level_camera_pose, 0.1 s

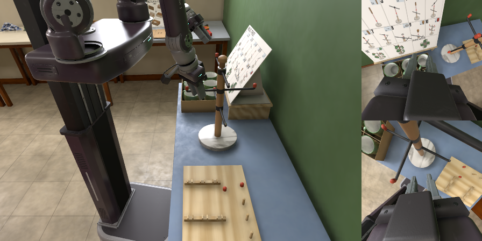R 48 404 727, 27 93 24, 61 3 -79, 26. L 114 334 1134, 63 71 -33, -46 -1 -89, 26. Base. Camera 686, -2 58 81, 100 4 0
R512601432527593524561503421026 L529583534563571467454499411026 B500500500

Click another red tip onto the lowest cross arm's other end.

R520610421531592523554503416026 L529584534563571467454499411026
